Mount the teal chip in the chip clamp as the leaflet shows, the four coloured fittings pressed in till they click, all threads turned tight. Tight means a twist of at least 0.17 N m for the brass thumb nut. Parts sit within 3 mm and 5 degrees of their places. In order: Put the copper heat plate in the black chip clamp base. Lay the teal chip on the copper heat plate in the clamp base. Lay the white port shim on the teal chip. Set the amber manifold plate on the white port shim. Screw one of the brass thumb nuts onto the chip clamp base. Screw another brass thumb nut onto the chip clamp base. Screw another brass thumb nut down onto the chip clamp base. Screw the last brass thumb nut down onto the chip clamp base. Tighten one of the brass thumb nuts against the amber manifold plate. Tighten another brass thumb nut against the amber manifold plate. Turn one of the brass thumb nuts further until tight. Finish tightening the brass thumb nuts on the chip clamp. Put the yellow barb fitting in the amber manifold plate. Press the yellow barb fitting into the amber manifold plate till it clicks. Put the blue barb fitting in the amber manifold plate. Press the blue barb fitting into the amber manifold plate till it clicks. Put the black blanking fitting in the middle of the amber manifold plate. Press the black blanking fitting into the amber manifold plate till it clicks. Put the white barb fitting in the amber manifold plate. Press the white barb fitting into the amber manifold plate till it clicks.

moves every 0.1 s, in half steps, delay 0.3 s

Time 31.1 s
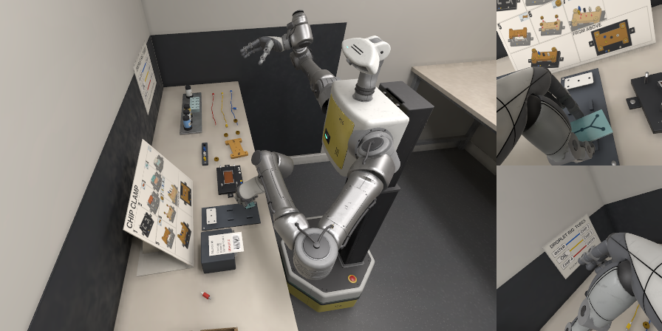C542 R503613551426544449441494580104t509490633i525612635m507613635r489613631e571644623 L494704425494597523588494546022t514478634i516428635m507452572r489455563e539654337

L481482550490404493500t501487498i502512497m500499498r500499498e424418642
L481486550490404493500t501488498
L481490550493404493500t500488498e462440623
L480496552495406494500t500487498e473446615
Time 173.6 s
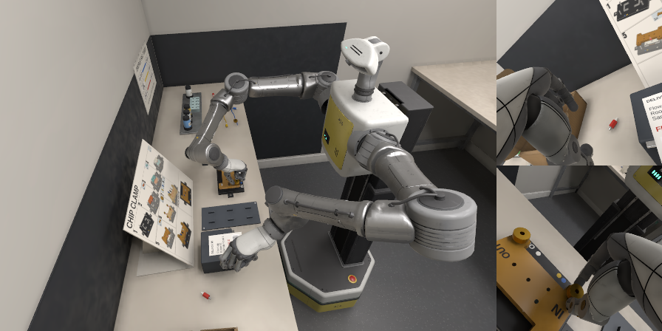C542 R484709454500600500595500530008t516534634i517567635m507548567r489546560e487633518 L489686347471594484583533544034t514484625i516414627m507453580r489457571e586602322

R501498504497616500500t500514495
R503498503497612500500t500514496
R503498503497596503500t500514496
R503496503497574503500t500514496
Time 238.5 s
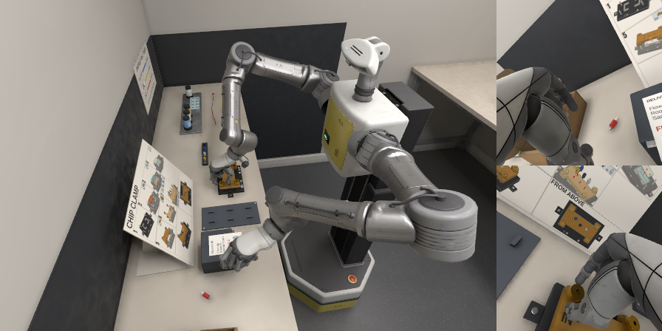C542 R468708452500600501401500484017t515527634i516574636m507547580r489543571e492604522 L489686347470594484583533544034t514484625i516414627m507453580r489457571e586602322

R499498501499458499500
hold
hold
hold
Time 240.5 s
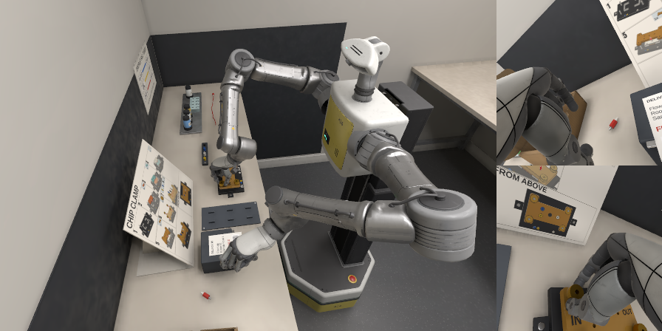C542 R468708452500600499412500548008t516533634i517566635m507547574r489544565e492608514 L489686347471594484583533544034t514484625i516414627m507453580r489457571e586602322

R501498501500616500500t501517495m500500497r500501498
R501498501500616500500t501516495m500501498
R501498501500616500500t501516495m500501498r500502499e496558481
R500498503500616500500t501516495e497544491
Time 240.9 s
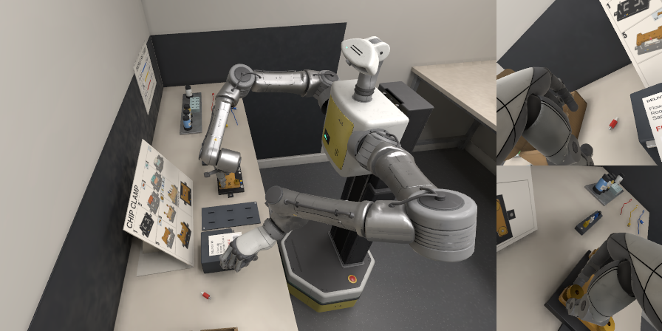C542 R468708452500600499476500597008t516533634i517566635m507547570r489545562e491618502 L489686347471594484583533544034t514484625i516414627m507453580r489457571e586602322

R500498503499616499500t501516495
R499498501499616499500t501516495
R500498503497616500500t501516495
R498498504499616501500t501515495
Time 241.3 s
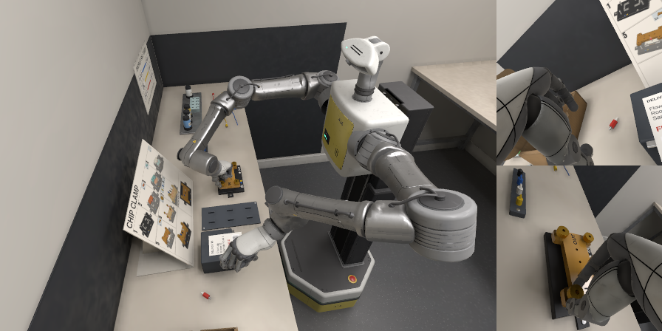C542 R468708452500600500555500584008t516533634i517566635m507548568r489547560e491628499 L489686347471594484583533544034t514484625i516414627m507453580r489457571e586602322

R500498503497616500500t501515496i503484495e488518587
R500498503497616500500t501515496e491518602
R498496504497616500500t501515496
R500498506497618500500t501515495
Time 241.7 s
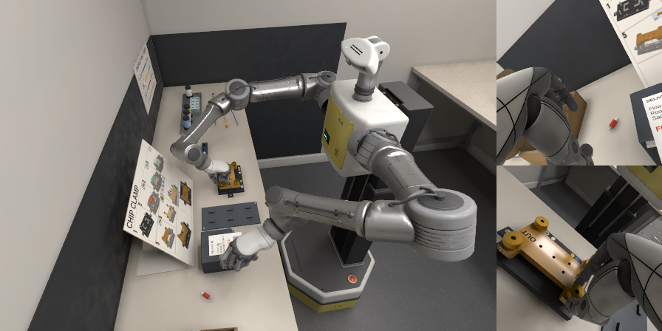C542 R468709452499600501598500517008t516534634i517567635m507548568r489547560e488636510 L489686347471594484583533544034t514484625i516414627m507453580r489457571e586602322

R500498506497618500500t501515495
R500498506497614500500t501515495
R501498504496598501500t501515495i502483494
R501496504496576501500t501515495
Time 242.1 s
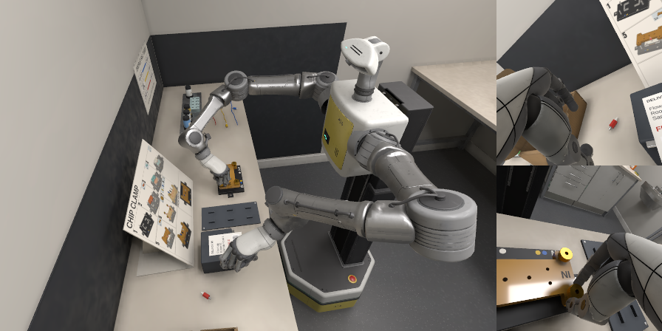C542 R468709452499600501580501440008t516534634i517567635m507548568r489547560e487637532 L489686347471594484583533544034t514484625i516414627m507453580r489457571e586602322

R501496504497544500500t501515495
R501496504497518500500t501515495
Rt501515495
Rt501515495
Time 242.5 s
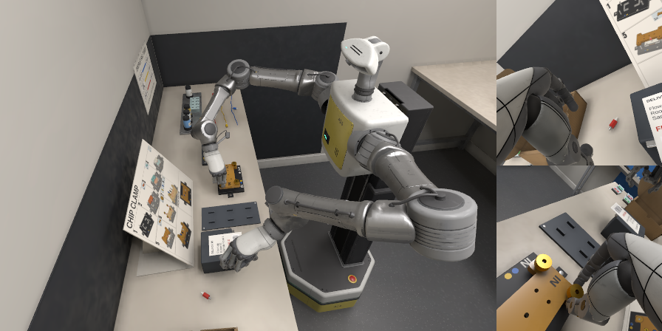C542 R468708452500600501529501404008t516534634i517567635m507548567r489547560e489632549 L489686347471594484583533544034t514484625i516414627m507453580r489457571e586602322

Rt502521493i504478492m500500501
Rt504538482i508462479m500500502r500499501
R501498504500502500500t508552467i512449463
R501498504500510500500t508552467i512449462m499500500
R500496503500522500500t508552466i512448462
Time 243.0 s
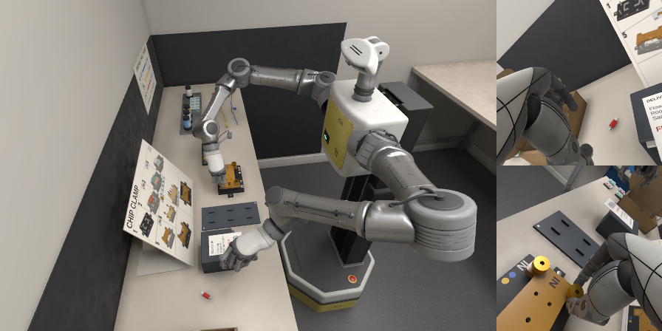C542 R468708452500600500526500403008t516534634i517567635m507548568r489547560e490631551 L489686347471594484583533544034t514484625i516414627m507453580r489457571e586602322

R500496500500540500500t507549468i513446462r500501499
R501496499499558501500t507547470
R502496496500566503500t506546470
R500496497501564501500t506547470m500501499
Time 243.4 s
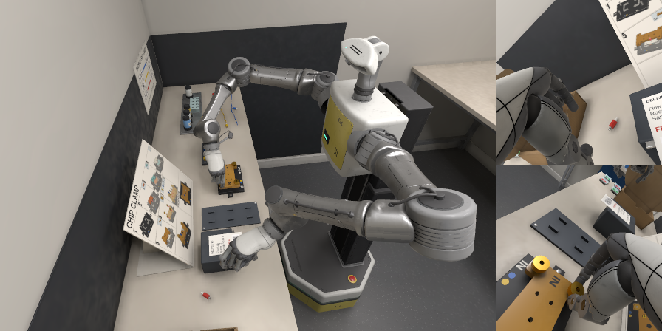C542 R468709453501600500519500402005t517538632i517569634m507548569r489546561e490629551 L489686348471594484583533544034t514484625i516414627m507453580r489457571e586602322

R500494497500542500500t506547470i513444462
Rt506547470
Rt506547470
Rt506547470
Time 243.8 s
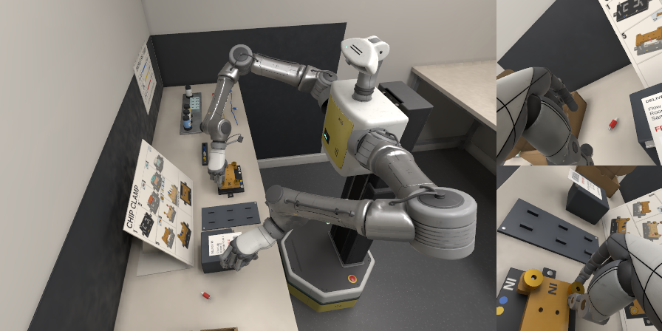C542 R468709453500600500477500403005t517538632i517569634m507548568r489547560e492613547 L489686348471594484583533544034t514484625i516414627m507453580r489457571e586602322

Rt504538480i509454475
Rt501514495i503483495
Rt500499500i500501500
hold
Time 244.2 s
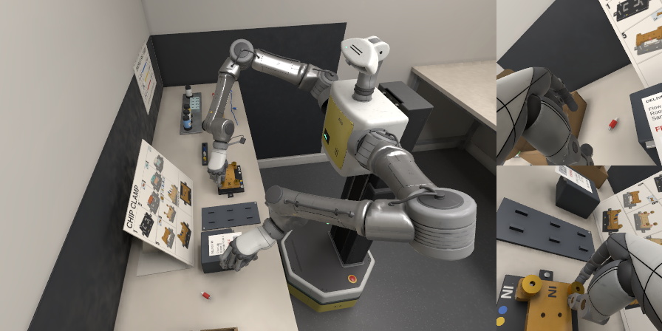C542 R468709453501600500470500405005t517538632i517570634m507549567r489547560e493608545 L489686348471594484583533544034t514484625i516414627m507453580r489457571e586602322

Ri499503500
Rt501502499
Rt500501499i500503500
Ri500502500
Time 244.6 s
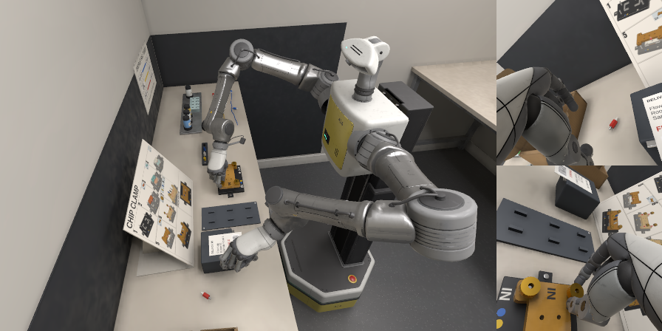C542 R468709452501600500470500405010t516534633i517570634m507549567r489547560e493608544 L489686347471594484583533544034t514484625i516414627m507453580r489457571e586602322

R501498501499498501500t500501499i500501500
R501498501500490500500i500499500
R503498503500482500500t500502499i500498500
R503498503500474500500t500502499i500497500
R501498501500462500500t501503498
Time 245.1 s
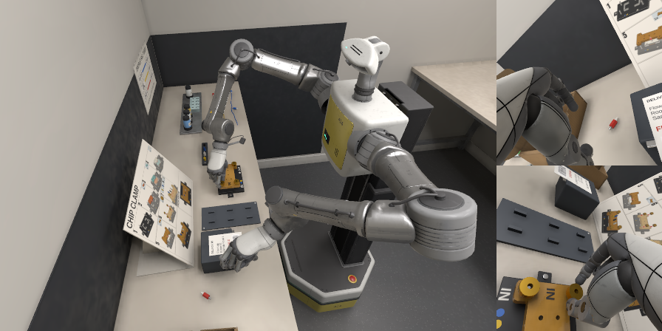C542 R468708452500600500470500405013t516532633i517573634m507549567r489547560e493608545 L489686347471594484583533544034t514484625i516414627m507453580r489457571e586602322

R501500501500434500500t501504498
R501500501500408500500t501505498
R501500501499394499500t499498501i500501500m500498513r500496511
R503498500499392499500t499500502i501494499m500498511r500497510
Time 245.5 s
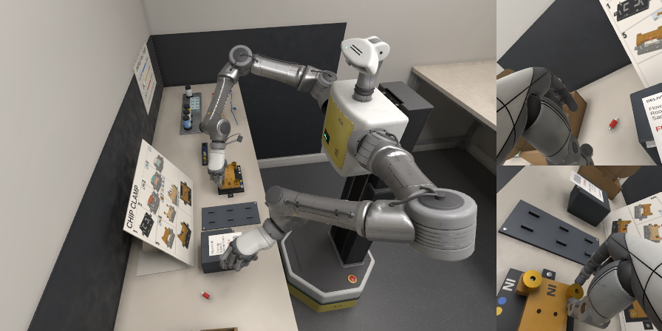C542 R468708452500600501488501401011t516533632i517570634m507549567r489547560e492618550 L489686347471594484583533544034t514484625i516414627m507453580r489457571e586602322

R503498500500390500500t500506500i502488497m500499505r500499504
R503498500500390500500t499495502i500503501m500500502r500500503
R504498502501390501500i499505501m500500502
R503498503503392500500t499492502
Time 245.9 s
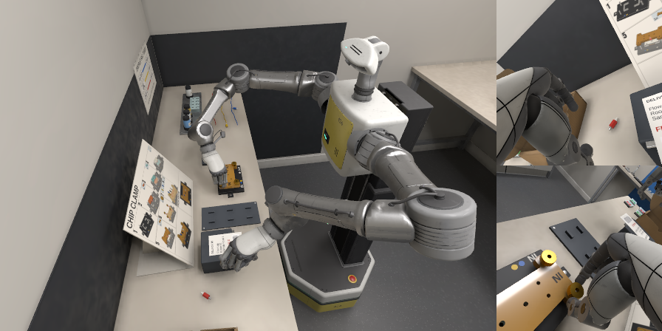C542 R468709452500600500555500417010t516533632i517571635m507547577r489543568e488637545 L489686347471594484583533544034t514484625i516414627m507453580r489457571e586602322

R501498501503390500500t499497501m500501502
R503498500504390502500i500499500
R503498500503390503500t500501500i500499500m500500501e512472401
R504498502503390503500
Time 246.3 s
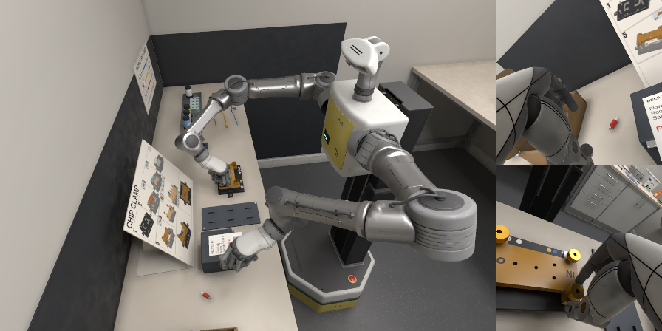C542 R468709452500600498598500480017t515528634i516574636m507547579r489543571e487640524 L489686347471594484583533544034t514484625i516414627m507453580r489457571e586602322

R503498503503390503500
R501498504503392503500
R501498504503392503500
R500498503503390503500
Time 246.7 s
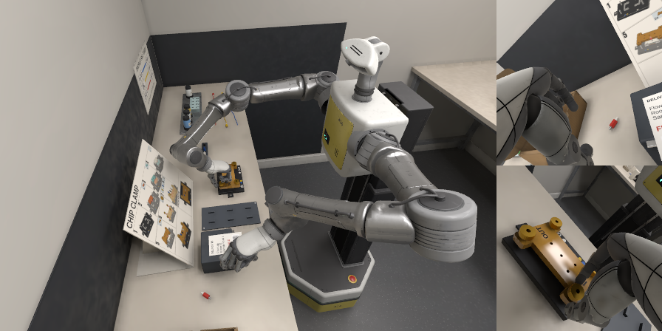C542 R468709452501600498584500554017t515527635i516574636m507547580r489543571e489635505 L489686347471594484583533544034t514484625i516414627m507453580r489457571e586602322

R501498501500390503500
R501498501500392503500
R503498503501392501500
R503496503501392501500
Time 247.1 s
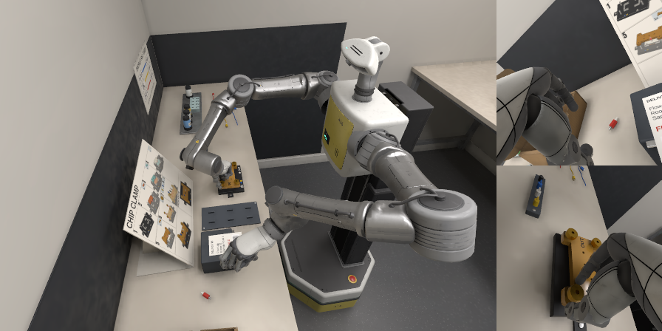C542 R468709452501600500521500598017t515527635i516574636m507547580r489543571e491626499 L489686347471594484583533544034t514484625i516414627m507453580r489457571e586602322

R503496503500392500500
R503496503500396500500e503454547
R503498503500408500500
R501498501499428501500
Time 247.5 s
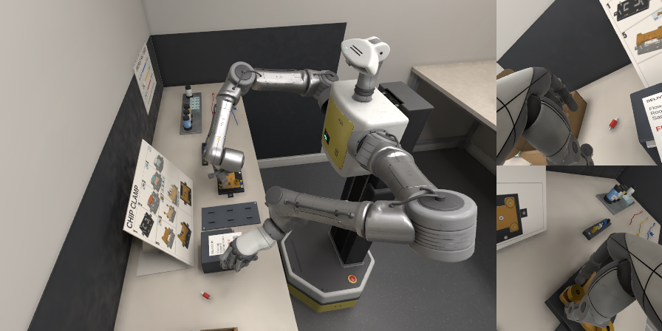C542 R468709452500600500446500584017t515527635i516574636m507547580r489543571e492614503 L489686347471594484583533544034t514484625i516414627m507453580r489457571e586602322

R501498501499458501500
hold
hold
hold
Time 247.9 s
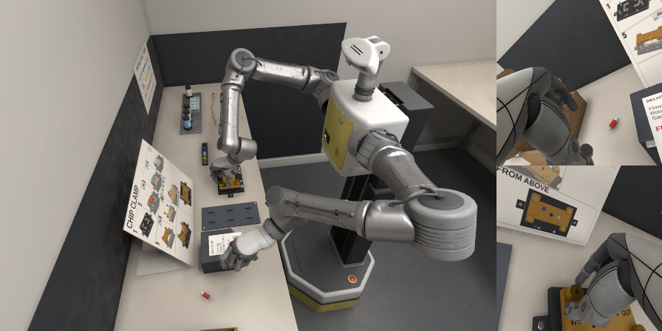C542 R468708452500600501408500538017t515527635i516574636m507547580r489543571e492606513 L489686347471594484583533544034t514484625i516414627m507453580r489457571e586602322

R503500503t501505500i500496500
Rt501506500i500494500
Rt501506500i500494500
Rt500503500i500494500
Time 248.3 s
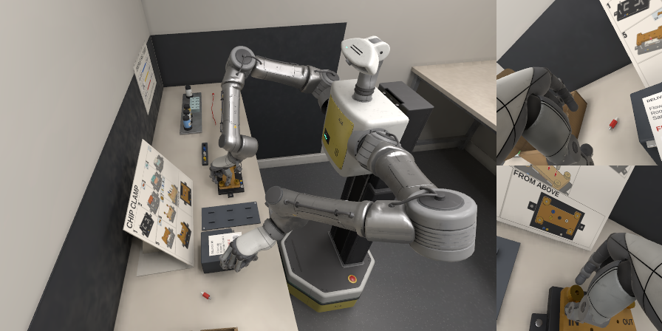C542 R468708452499600500404499527017t515527635i516574636m507547580r489543571e492606515 L489686347471594484583533544034t514484625i516414627m507453580r489457571e586602322

Rt500500499i501494500
Rt503523492i504478492m500500499r500500499
Rt506544478i509459477m500500496r500500497
Rt507549474i509456472
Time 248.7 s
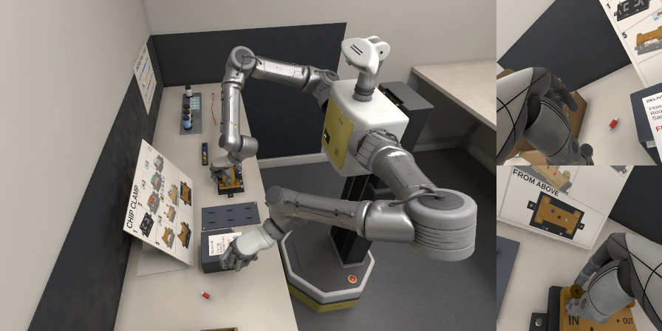C542 R468708452499600500404499527010t515532635i516569636m507547580r489543571e492606515 L489686347471594484583533544034t514484625i516414627m507453580r489457571e586602322

R503496503499506499500t506543479i508462478m500500496r500500497
R503496503499514499500t506543479m500500497r500500497
R503498503500532500500t505541479m500500497r500500497
R503498503500554500500t505542479m500500497r500500497
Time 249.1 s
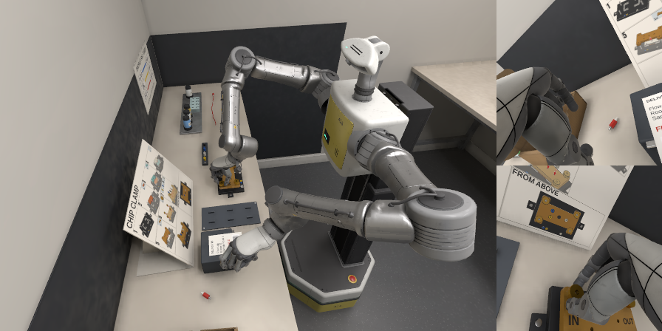C542 R468709452499600500404499527006t516534634i517565635m507547577r489543569e492606515 L489686347471594484583533544034t514484625i516414627m507453580r489457571e586602322

R503496503500568500500t505542479m500500497r500501497
R503496503500572500500t506544477i509459476m500500497r500501497
R503498503500572500500t507549472i510455471m500500497r500501497
R503498503500572500500t508553467i512451466m500500497
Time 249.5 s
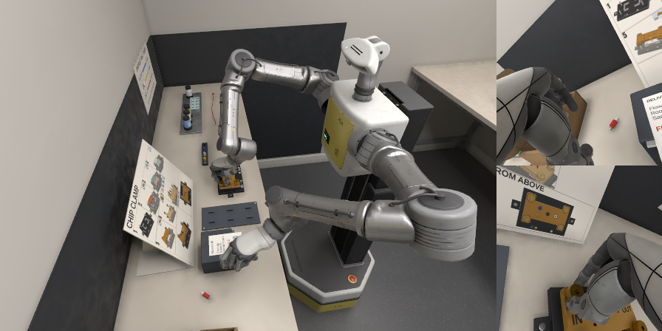C542 R468709452500600499412500548006t516534634i517566635m507547573r490543565e492608511 L489686347471594484583533544034t514484625i516414627m507453580r489457571e586602322

R503496503501556499500t508554465i512449463m500501498r500501498
R501496504501530499500t508553466m500501498
Rt508551467i513447462r499502499
Rt508549468
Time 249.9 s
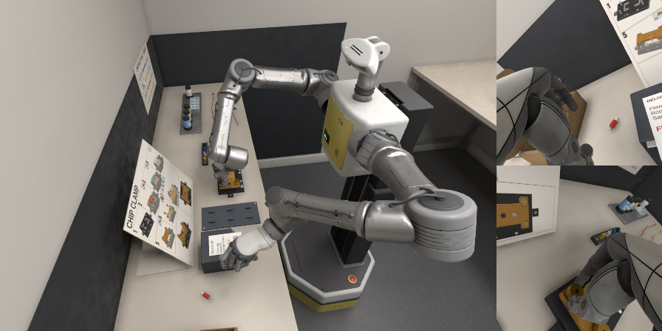C542 R468709452500600499448500585006t516535634i517567635m507547570r489545562e492614503 L489686347471594484583533544034t514484625i516414627m507453580r489457571e586602322

Rt508549468
R500496508499504501500t508549468
R500494508500512500500t508549468i513446463
R500494508501530501500t507549468
